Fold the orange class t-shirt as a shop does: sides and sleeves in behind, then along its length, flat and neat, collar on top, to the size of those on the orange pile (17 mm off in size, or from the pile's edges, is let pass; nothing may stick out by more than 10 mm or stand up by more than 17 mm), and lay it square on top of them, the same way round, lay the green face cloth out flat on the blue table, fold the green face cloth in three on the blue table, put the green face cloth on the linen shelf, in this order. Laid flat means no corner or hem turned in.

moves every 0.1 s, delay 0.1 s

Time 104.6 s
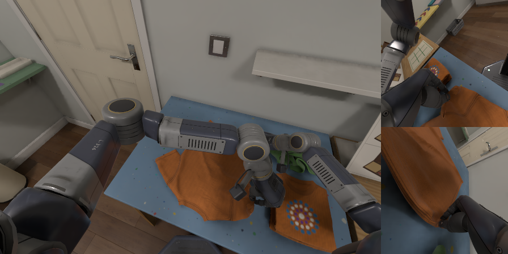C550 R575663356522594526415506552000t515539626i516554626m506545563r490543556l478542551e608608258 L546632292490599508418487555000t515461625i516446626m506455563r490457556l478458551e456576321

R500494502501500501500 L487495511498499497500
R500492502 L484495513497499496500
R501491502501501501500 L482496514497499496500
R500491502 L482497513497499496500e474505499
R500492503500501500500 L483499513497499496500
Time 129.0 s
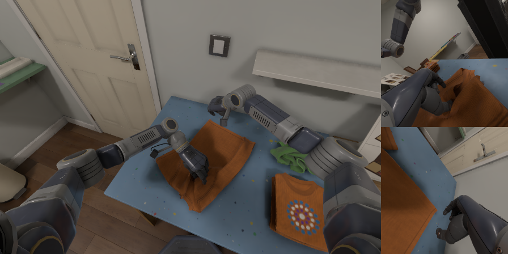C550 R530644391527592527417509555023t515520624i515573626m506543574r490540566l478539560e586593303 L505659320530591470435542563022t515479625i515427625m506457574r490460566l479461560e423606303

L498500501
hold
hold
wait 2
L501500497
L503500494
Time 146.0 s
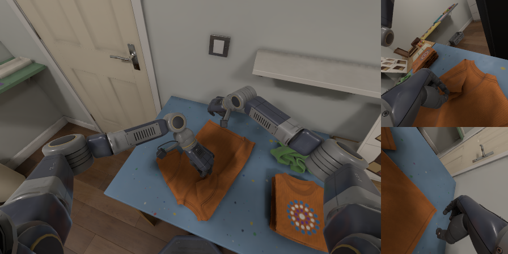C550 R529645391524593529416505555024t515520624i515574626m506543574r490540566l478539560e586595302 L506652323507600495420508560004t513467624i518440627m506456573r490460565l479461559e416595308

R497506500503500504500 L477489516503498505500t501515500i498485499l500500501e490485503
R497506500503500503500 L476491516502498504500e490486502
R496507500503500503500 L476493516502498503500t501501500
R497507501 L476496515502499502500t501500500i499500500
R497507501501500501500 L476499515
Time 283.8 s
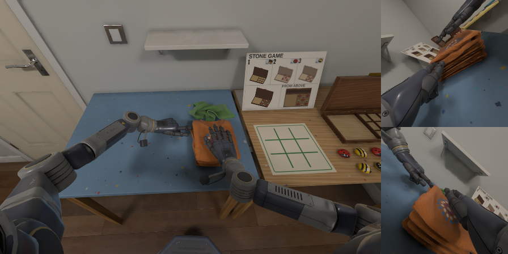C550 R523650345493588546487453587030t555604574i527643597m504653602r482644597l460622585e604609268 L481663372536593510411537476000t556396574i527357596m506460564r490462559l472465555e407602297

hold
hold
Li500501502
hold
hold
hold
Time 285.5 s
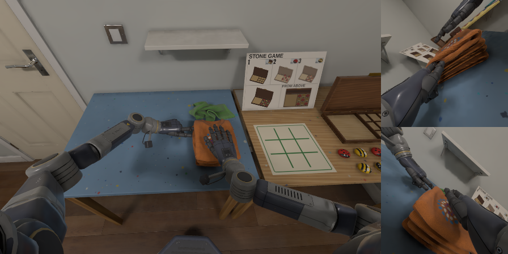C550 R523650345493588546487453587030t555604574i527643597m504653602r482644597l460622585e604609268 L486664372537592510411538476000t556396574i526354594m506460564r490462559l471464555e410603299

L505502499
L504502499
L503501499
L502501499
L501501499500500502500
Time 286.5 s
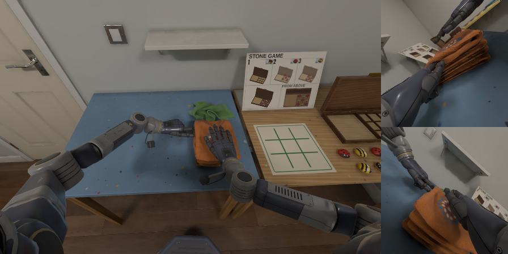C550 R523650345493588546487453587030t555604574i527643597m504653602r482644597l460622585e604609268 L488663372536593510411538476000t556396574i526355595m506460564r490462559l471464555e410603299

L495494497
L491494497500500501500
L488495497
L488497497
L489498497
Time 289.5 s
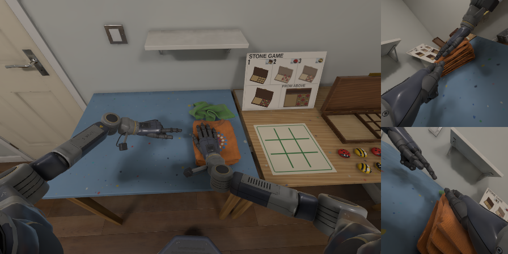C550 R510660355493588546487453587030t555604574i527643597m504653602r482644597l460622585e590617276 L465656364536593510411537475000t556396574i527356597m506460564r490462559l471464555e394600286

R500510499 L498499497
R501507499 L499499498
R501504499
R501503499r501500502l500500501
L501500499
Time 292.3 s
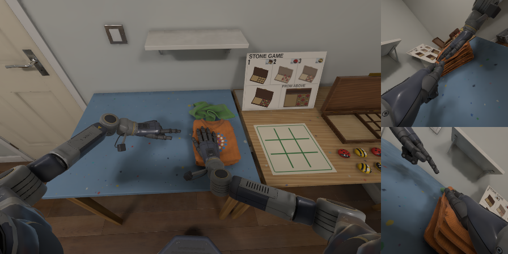C550 R511663353493588546488453588030t555604574i527644596m505654601r483645597l460622585e590618275 L464656363536593510411537475000t556396574i527356597m506460564r490462559l471464555e394600286

Ri500498502m499499502
Rt499500500
Ri499497502m499498503
R501503497t499500500m500499501r499498502
R501499496t499500500m499500500
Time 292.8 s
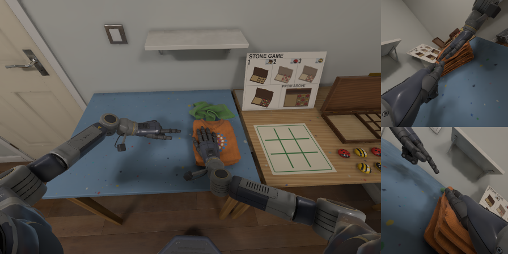C550 R511663353493588546488453588029t553604574i526643597m504654602r482645597l460622585e590618275 L464656363536593510411537475000t556396574i527356597m506460564r490462559l471464555e394600286

R500494496500499500500t498500500
R500489497t498501500i500498503m500501498r500499501l499500501
R501484498t499500500i501499502m500501498l500500501
R505482500t502500501i501501500r501501499l500501500
R509484501i501502498m500501498
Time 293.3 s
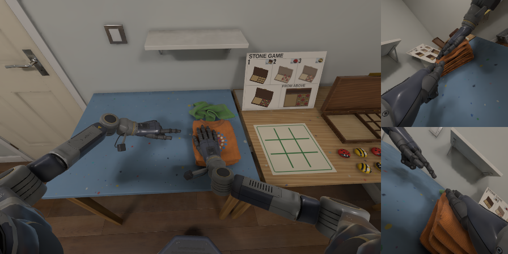C550 R511657352493588546487453587027t552605574i527642599m504652604r482644599l460622586e592616275 L464656363536593510411537475000t556396574i527356597m506460564r490462559l471464555e394600286

R512490502t503499500i500502498m500502497
R514495503t502499500l500501499
R516498503500501500500l500501498
R518499502
R519499502501502500500
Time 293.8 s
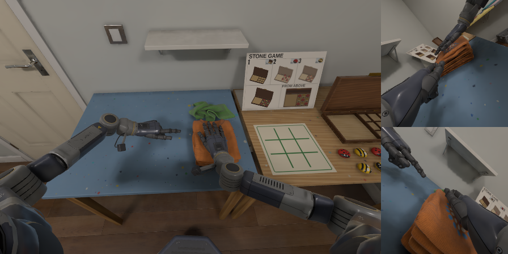C550 R519654354493588546487453588029t555604575i527644597m504651605r483644598l460623586e598612274 L464656363536593510411537475000t556396574i527356597m506460564r490462559l471464555e394600286

R519499502l500501499
R518499503500501500500
R517501503
R513504502500501500500l499502498
R511507502
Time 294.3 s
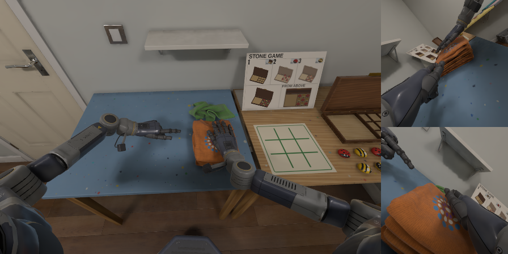C550 R528655356494588547490453588029t555604575i527644597m504651605r483644598l460624585e602610270 L464656363536593510411537475000t556396574i527356597m506460564r490462559l471464555e393600286

R507512501
R505516501
R502516500
R500514499
R500511499
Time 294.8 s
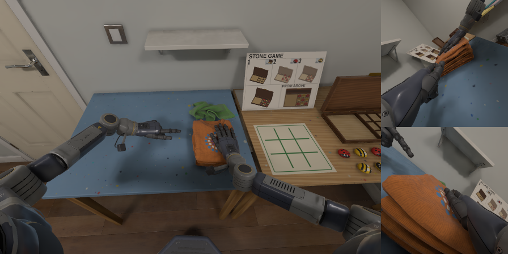C550 R530662357494588547490453587029t555604575i527644597m504652604r483645598l460623585e601612268 L464656363536593510411537475000t556396574i527356597m506460564r490462559l471464555e394600286

R500508499m500503496
hold
R501504499m500502496l500501498
Rt501500500i500499501m500502495r500499501
Rm500502495l500501498
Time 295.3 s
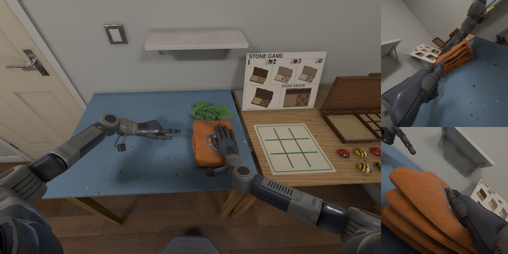C550 R531664357494588548490452587030t555604574i527644596m504654601r483646596l460623585e601613267 L464656363536593510411537475000t556396574i527356597m506460564r490462559l471464555e394600286

Rm500502495l500501498
Rm500503494
Rt501499501m500503493r500499502l500501497
Ri500499502m500504492
Rm500502493r499498503l499502495
R500502499498500500500i500498502m500498503l500501497
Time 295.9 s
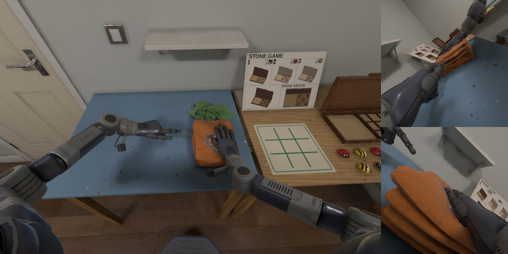C550 R531664357494588548490452587032t556604574i527645596m504658594r483646596l460624583e601613267 L464656363536593510411537475000t556396574i527356597m506460564r490462559l471464555e394600286

R500502498i500499501m500497506l500500501
R501502498498500499500m500496507r500498502l500500501
Rt500499502i499498502m500497505r500498501l500500502
Rm500497504r500498502l500498503
Ri499497502m500497504r500497503
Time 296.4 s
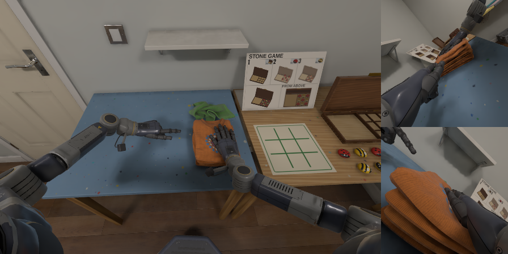C550 R531664357495589546490454588031t556604574i527644596m504655599r482646596l460625582e601612268 L464656363536593510411537475000t556396574i527356597m506460564r490462559l471464555e394600286

Rt502499501m500497504
hold
Rt502498501i500499502r500497503
Rt501499501m500497503
Rt500499501
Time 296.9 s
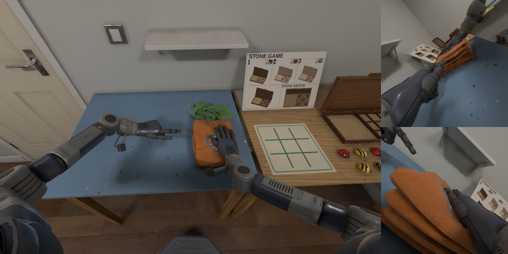C550 R531663357495588546489453588030t557603574i527643597m504654601r482645597l460623585e601612268 L464656363536593510411537475000t556396574i527356597m506460564r490462559l471464555e394600286

R500499498t501499501m500497503
R500493498499501500500t501499501i500499501
R501485498500501500500t500499500r500498503
R502477498t499500500
R507474498t498501499i500501499m500501499r500501499
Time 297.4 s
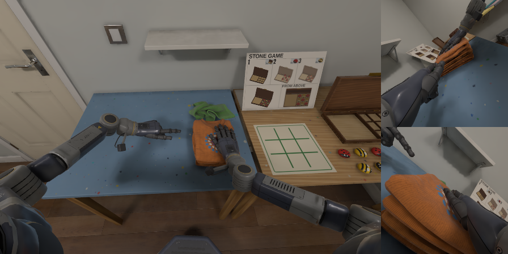C550 R531659356495589546490453588029t557603575i527642598m504651604r482643600l460623585e603610269 L464656363536593510411537475000t556396574i527356597m506460564r490462559l471464555e394600286

R513475498m500502498r500502498
R517480498
R519485498i500501499
R520489498
R522491498500501500500
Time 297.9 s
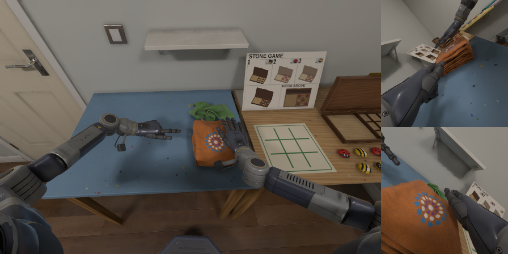C550 R539648356495589546490454588030t555604574i527643597m504653602r482645598l460623585e611601266 L464656363536593510411537475000t556396574i527356597m506460564r490462559l471464555e393600286

R524492498
R525493499500502500500e510489487
R526495499e509491485
R526496499500502500500
R523497500500502500500
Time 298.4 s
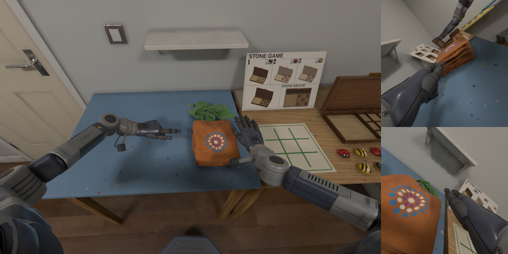C550 R552645356496589546493454588030t555604574i527644597m504653602r482645598l460623585e617594259 L464656363536593510411537475000t556396574i527356597m506460564r490462559l471464555e393600286

R518499500500502500500
R511500500
R504499499
R501499499
hold
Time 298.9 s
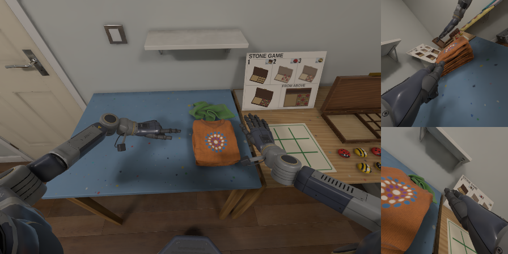C550 R559644356497589546495454588030t555604574i527644597m504653602r482645598l460623585e618592256 L464656363536593510411537475000t556396574i527356597m506460564r490462559l471464555e393600286

hold
R501503500499499500500e505483513 L501499498
R505505503496497500500e509454534 L502500496
R509507508494495499500e505436548 L504500495
R511509512492494499500e496436549 L506501494
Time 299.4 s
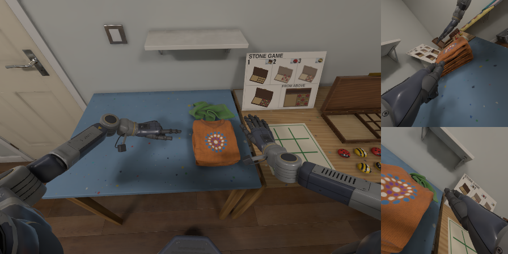C550 R561647358496591541491458590030t555604574i527644597m504653602r482645598l460623585e621575269 L465656362536593510411537475000t556396574i527356597m506460564r490462559l471464555e393600285

R511511512492495499500e490452540 L507501492500500499500
R509512511492495499500e488470530 L508501491
R506512510494496499500e490487521 L509501491
R504512509496497500500e492498515 L510501492
R501515508497498500500e493506512 L512502492
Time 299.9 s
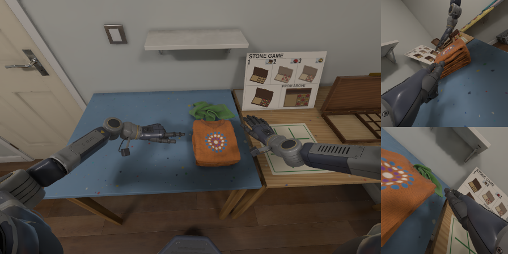C550 R566654364494596529482471594030t555604574i527644597m504653602r482645598l460623585e615561283 L470657358537593510411538475000t556396574i527356597m506460564r490462559l471464555e393601283

R500515508e495512508 L512503493
R497514507e495515507 L512503493
R495513506e494514508 L512503493
R494511504500500500500e495513506 L511503493
R494508503 L509503494
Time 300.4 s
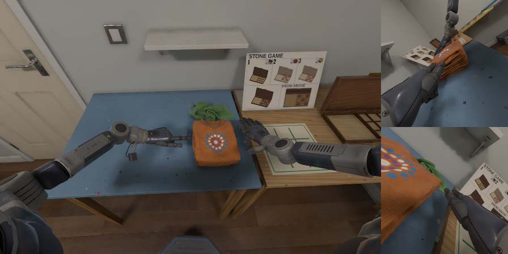C550 R564662368494596527481472594030t555604574i527644597m504653602r482645598l460623585e613568287 L476659355537593510411538475000t556396574i527356597m506460564r490462559l471464555e394603283

R496505501 L506502496
R498502500 L502500498
hold
hold
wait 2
R500499499
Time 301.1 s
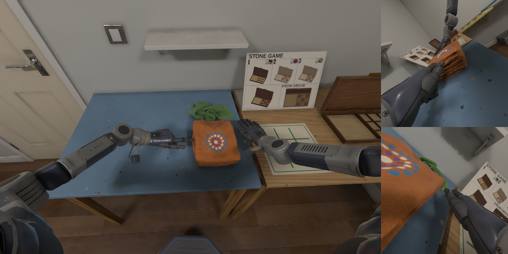C550 R563663368494596527481472594030t555604574i527644597m504653602r482645598l460623585e612570288 L478660354537593510411538475000t556396574i527356597m506460564r490462559l471464555e394603283

hold
L499499499
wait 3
L500500499
R499500499 L501501500
R498501499 L502502500
R497502499 L502503499
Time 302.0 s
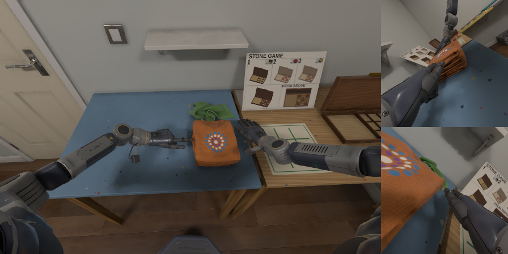C550 R562663368494596527481472594030t555604574i527644597m504653602r482645598l460623585e612570288 L478660354537593510411538475000t556396574i527356597m506460564r490462559l471464555e395603283

R496501499 L503504499501500501500
R496500499 L504505499
R495500499 L505504499
R495500499 L505504499
R495499499 L505503499
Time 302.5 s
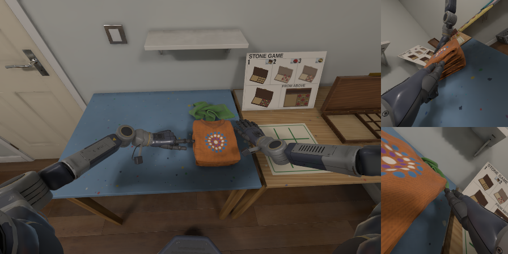C550 R560664368494596527481472594030t555604574i527644597m504653602r482645598l460623585e611570289 L480663354536593510410537476000t556396574i527356597m506460564r490462559l471464555e396604284

R496499499 L505502500
R496499499 L506501500
R496499499 L507501499
R496499499 L507500499
R497500499e495496507 L507500499
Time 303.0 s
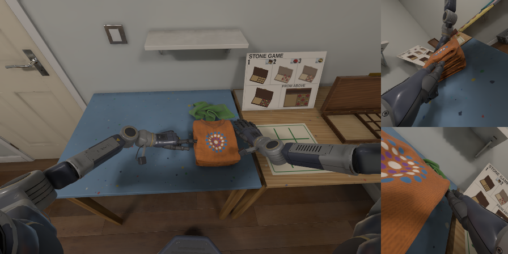C550 R558664368494596527481472594030t555604574i527644597m504653602r482645598l460623585e610570291 L483663355536593511411538476000t556396574i526355595m506460564r490462559l471464555e398605286

R497500499t501500500e496495506 L506500500
R496499499 L506500500
R496500499 L505500500
L504500499
R499500499 L503500499
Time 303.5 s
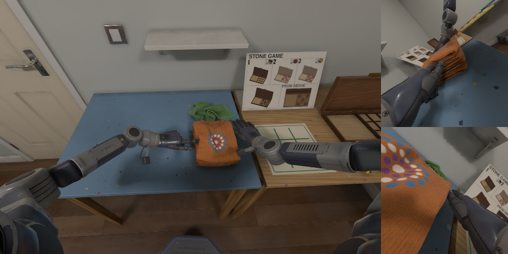C550 R556664368494596528481472594029t555604574i527644597m504653602r482645598l460623585e608569293 L487663355536593511411538476000t556396574i527355595m506460564r490462559l471464555e399605287

L502500499
Rt502499500
R499499499
hold
Rt502499501
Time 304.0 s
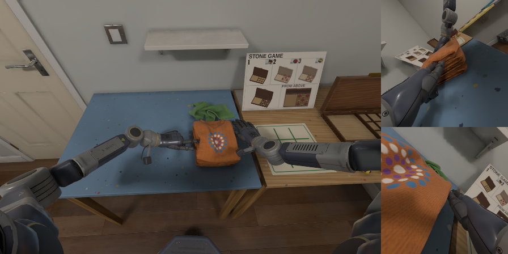C550 R556664368494596527481472594029t556604574i527644597m504653602r482645598l460623585e608569293 L487663355536593511411538476000t556396574i527355595m506460564r490462559l471464555e399605287

hold
hold
hold
R502500499 L500498499
R505501499499500499500 L499496499499500501500
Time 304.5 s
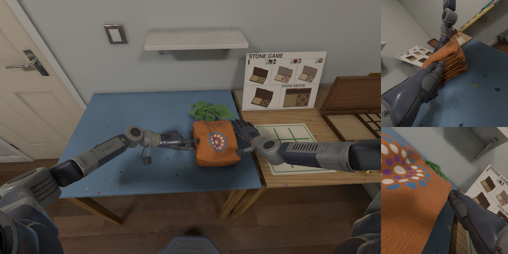C550 R556664368494596527481472594030t557604574i527644597m504653602r482645598l460623585e608569293 L487663355536593511411538476000t556396574i527355595m506460564r490462559l471464555e399605287

R507501499 L497495498
R508500499 L495495498
R509499499 L492495499
R509498500 L491496498
R507497500t498501500 L490497498
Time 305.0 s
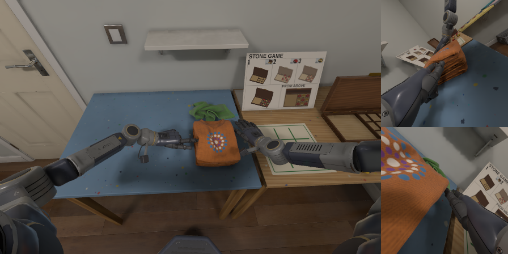C550 R561664368495596526481473594030t557603575i527644597m504653602r482645598l460623585e610568291 L484661354536593510410537475000t556396574i527356597m506460564r490462559l471464555e397603286

R507496499 L490498499
R506495499 L491498498
R506495499 L491498498
R505495498 L491498498
R503496498t501500500
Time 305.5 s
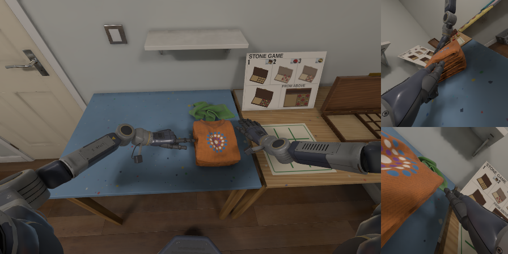C550 R564662368495596526481473594029t556604575i527644597m504653602r482645598l460623585e611566289 L479660354536593510410537475000t556396574i527356597m506460564r490462559l471464555e394602284

L498499499
Rt501500500
Rt499500500 L500498499
L499494499500500502500
Rt499500500 L498489498499500504500
L499484498499500505500
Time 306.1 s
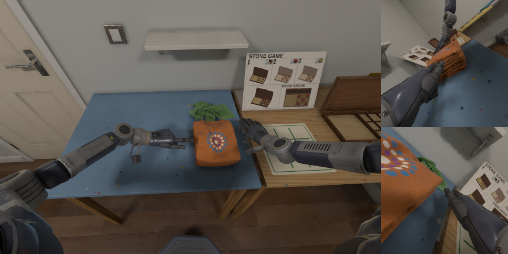C550 R564662368495596527481473594030t556604575i527644597m504653602r482645598l460623585e612566289 L478659354534594509410535475000t556396574i527356597m506460564r490462559l471464555e393599285

L500483498499500505500
L499484499499500504500
L501486499499500503500
L506488499
L511490500
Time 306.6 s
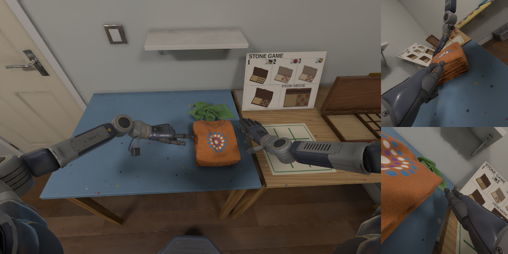C550 R564662368495596527481473594030t555604575i527644597m504653602r482645598l460623585e612566289 L478651353526596507407527474000t556396574i527356597m506460564r490462559l471464555e390589290

L515493500
L516497500
L516502500
L514507500
L509510499
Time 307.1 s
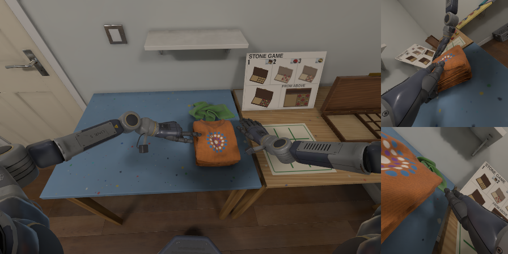C550 R564662368495596527481473594030t555604575i527644597m504653602r482645598l460623585e612566289 L486649354526596507407527475000t556396574i527356597m506460564r490462559l471464555e394588295

L503512498
L500513499
L500513499
L500511499
L500508499
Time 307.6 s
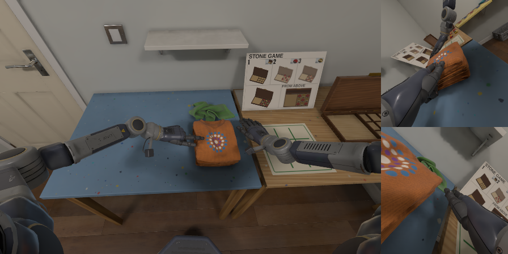C550 R564662368495596527481473594030t555604575i527644597m504653602r482645598l460623585e612566289 L488656354527596507407528475000t556396574i527356597m506460564r490462559l471464555e396593295

hold
L500500499
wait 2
L498500499
L497500499
L496500499
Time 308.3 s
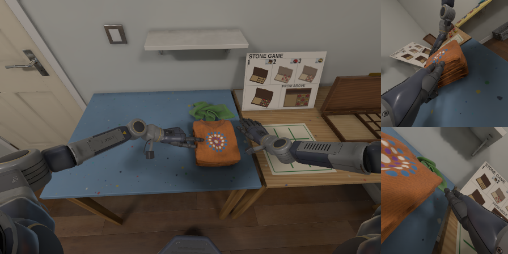C550 R564662368495596527481473594030t555604575i527644597m504653602r482645598l460623585e611566289 L488658354527596507407528475000t556396574i527356596m506460564r490462559l471464555e396594294

L495499499
L495499499
L495500499
L495500499
L494500499
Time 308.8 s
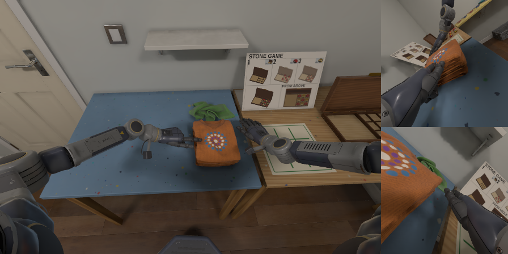C550 R564662368495596527481473594030t555604575i527644597m504653602r482645598l460623585e612566289 L485658354527596507407528474000t556396574i527356596m506460564r490462559l471464555e395594293

L495500498
L495500498
L496500499
hold
L499499499
